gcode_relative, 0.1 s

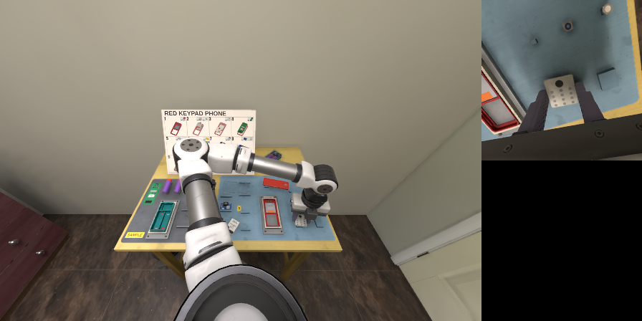R 540 -225 23, 0 1 -100, -15 -99 0, 41. Base. Head 0 43. Camera 253 0 586, 73 0 -68, 0 -100 0

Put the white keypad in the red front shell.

G91 G1 X0.0 Y0.0 Z0.0 A0.0 B0.0 C0.0 S39.4
